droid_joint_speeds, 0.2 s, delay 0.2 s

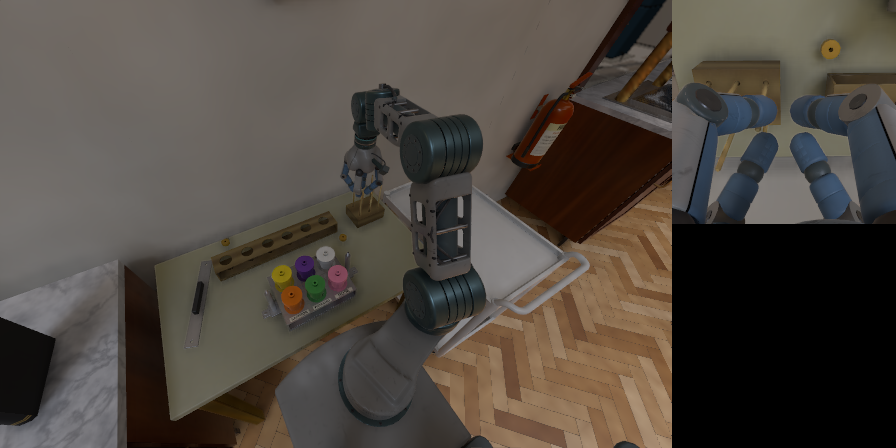R joints 75 -62 24 85 -2 72 -56, 513 -251 203, -1 1 -100, 72 70 0, 22, tips 0 -21 157, 20 0 158, 0 20 158, -20 0 158. Torso joints 583. Base. Camera 8 125 752, 57 -32 -76, -49 -87 0

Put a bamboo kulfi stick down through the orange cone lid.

[-0.01, 0.04, 0.03, -0.04, 0.00, 0.00, -0.02, 0.86, 0.000, 0.000, 0.000, 0.000, 0.000, 0.000, 0.000, 0.000, 0.000, 0.000, 0.000, 0.000, 0.000, 0.000, 0.000, 0.00]
